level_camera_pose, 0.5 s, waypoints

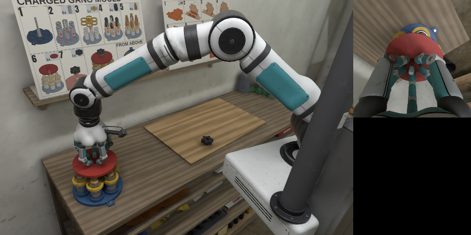R -232 580 679, -2 99 11, -85 4 -53, 28, tips 0 -22 146, 21 -7 147, 13 18 147, -12 18 146, -20 -7 147. Base. Camera 723, 4 52 86, 100 -7 0
R442645420498599511415504447028t500500500i500500500m500500500r500500500l500500500 B500500500

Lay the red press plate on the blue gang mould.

R443641420498599511415504447044t500491499i510496499m506507500r494508500l490497499
